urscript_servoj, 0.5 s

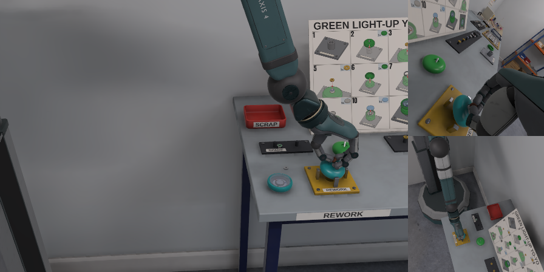R joints 9 95 65 -20 0, 674 -80 56, 6 -1 -100, 99 -15 6, 1, tips 17 36 109, 19 54 108, 4 49 122. Torso joints 938. Camera 263 -808 627, 14 83 -53, 98 -17 -2
servoj([0.1544, 1.6497, 1.1364, -0.3470, -0.0025])
rq_move(253)
set_thumb([0.017, 0.036, 0.109])
set_index([0.019, 0.054, 0.108])
set_middle([0.004, 0.049, 0.122])
set_torso([0.938])

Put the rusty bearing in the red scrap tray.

servoj([0.1509, 1.6392, 1.1491, -0.3484, 0.0002])
rq_move(255)
set_thumb([0.018, 0.040, 0.105])
set_index([0.019, 0.051, 0.107])
set_middle([0.004, 0.050, 0.122])
